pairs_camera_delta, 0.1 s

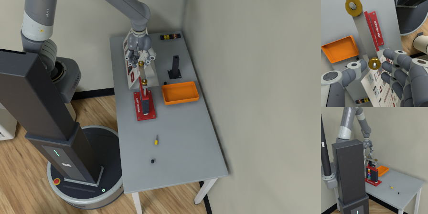R -98 -233 1246, -3 55 84, -98 -17 8, 33, tips 0 -29 176, 30 27 178, 0 27 178, -30 27 178. Base. Camera 1981, 3 -55 -84

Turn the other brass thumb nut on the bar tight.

position x=+0 y=+2 z=+3 rotation rx=+0.2 ry=-4.1 rz=-6.3 grip=-9 thumb thumb_x=+0 thumb_y=+5 thumb_z=+0 index index_x=+0 index_y=-4 index_z=+0 middle middle_x=+0 middle_y=-5 middle_z=+0 ring ring_x=+0 ring_y=-3 ring_z=+0 | base forward=+0 left=+0 turn_left=+0.0
